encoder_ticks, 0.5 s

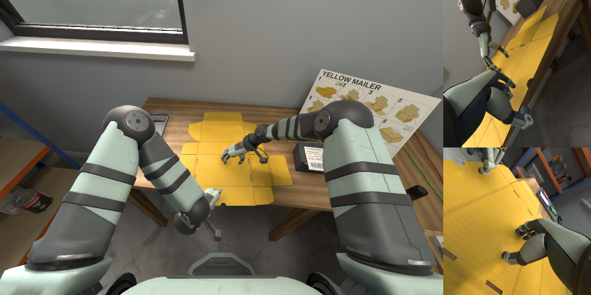R joints 111 4 9 78 -31 -27 -74, 527 -56 15, 2 0 -100, 2 100 0, 54, tips 14 15 105, 17 79 105, 2 85 106, -10 80 102. L joints 106 -2 46 136 60 60 19, 346 28 4, 12 -5 -99, -90 43 -13, 30, tips 13 -10 91, 13 -69 91, 5 -37 63, -9 -34 56. Torso joints 746. Base. Head 0 52. Camera 125 2 623, 62 0 -78, 0 -100 0
3305,2095,2155,2940,1697,1739,1205,54,14,15,105,17,79,105,2,85,106,-10,80,102,3254,2023,2572,3600,2729,2736,2265,30,13,-10,91,13,-69,91,5,-37,63,-9,-34,56,746,0,0,2048,2047,2635

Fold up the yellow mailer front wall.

3278,2084,2163,2919,1706,1746,1210,79,10,-14,101,17,79,105,3,77,106,-10,80,102,3256,2030,2573,3599,2720,2733,2251,30,13,-10,91,13,-69,92,6,-37,62,-9,-34,56,745,0,0,2047,2047,2635
